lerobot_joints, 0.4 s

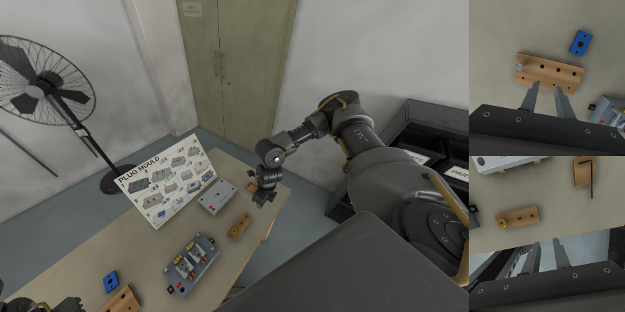R joints 91 44 -123 126 -62 -18 -38, 380 -300 148, 0 0 -100, 42 -91 0, 25. L joints 83 59 -123 132 -61 -28 1, 306 361 121, 0 0 -100, 41 -91 0, 32. Torso joints 869. Base. Camera 124 -37 770, 65 -33 -69, -45 -89 0
{"right_j1.pos": 91.0, "right_j2.pos": 44.3, "right_j3.pos": -123.4, "right_j4.pos": 125.6, "right_j5.pos": -62.1, "right_j6.pos": -17.6, "right_j7.pos": -38.3, "right_grip.pos": 23, "left_j1.pos": 82.8, "left_j2.pos": 59.2, "left_j3.pos": -122.9, "left_j4.pos": 131.9, "left_j5.pos": -61.4, "left_j6.pos": -27.7, "left_j7.pos": 1.1, "left_grip.pos": 29, "t1.pos": 869.3, "forward.pos": 0.0, "left.pos": 0.0, "turn_left.pos": 0.0}

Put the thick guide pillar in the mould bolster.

{"right_j1.pos": 90.8, "right_j2.pos": 44.2, "right_j3.pos": -123.4, "right_j4.pos": 125.2, "right_j5.pos": -61.9, "right_j6.pos": -17.6, "right_j7.pos": -38.6, "right_grip.pos": 23, "left_j1.pos": 80.2, "left_j2.pos": 71.3, "left_j3.pos": -122.6, "left_j4.pos": 125.7, "left_j5.pos": -56.0, "left_j6.pos": -25.6, "left_j7.pos": -18.1, "left_grip.pos": 29, "t1.pos": 870.7, "forward.pos": 0.0, "left.pos": 0.1, "turn_left.pos": 0.0}
